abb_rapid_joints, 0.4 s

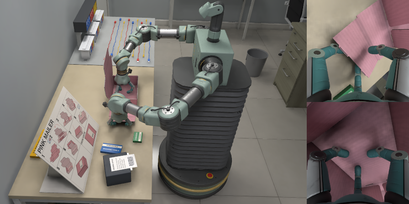R joints 88 10 -101 80 -118 94 100, 523 2 2, 0 0 -100, -53 85 0, 47, tips 0 -31 132, 27 16 132, -27 16 132. L joints 80 57 -89 92 -97 81 -83, 506 271 18, 1 -43 -90, 0 -90 43, 56, tips 0 35 136, 31 -18 137, -32 -18 138. Torso joints 285. Base. Camera 339 1412 1105, 0 -77 -64, -100 -2 3
T_ROB_R: MoveAbsJ [88.1,9.5,-100.5,80.3,-118.3,94.1,100.4], vmax, fine, tool0;
T_ROB_R: g_MoveTo 46.7;
T_ROB_R: Set_thumb [0.0,-31.3,132.5];
T_ROB_R: Set_index [27.4,15.9,132.2];
T_ROB_R: Set_middle [-26.8,15.6,132.2];
T_ROB_L: MoveAbsJ [79.9,57.0,-89.2,91.9,-97.0,80.6,-83.1], vmax, fine, tool0;
T_ROB_L: g_MoveTo 55.8;
T_ROB_L: Set_thumb [0.0,35.5,136.4];
T_ROB_L: Set_index [31.2,-17.9,137.3];
T_ROB_L: Set_middle [-31.5,-17.9,137.6];
Set_torso [285.1];
Set_base [0.0,0.0,0.0];

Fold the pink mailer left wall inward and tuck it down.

T_ROB_R: MoveAbsJ [86.5,9.3,-101.1,79.5,-118.8,93.0,100.6], vmax, fine, tool0;
T_ROB_R: g_MoveTo 51.3;
T_ROB_R: Set_thumb [0.0,-30.3,134.5];
T_ROB_R: Set_index [26.8,16.4,135.5];
T_ROB_R: Set_middle [-33.8,17.6,135.3];
T_ROB_L: MoveAbsJ [81.8,57.1,-85.0,93.4,-91.4,82.3,-82.5], vmax, fine, tool0;
T_ROB_L: Set_thumb [0.0,35.4,137.4];
T_ROB_L: Set_index [31.0,-18.4,137.5];
T_ROB_L: Set_middle [-31.5,-17.8,137.6];
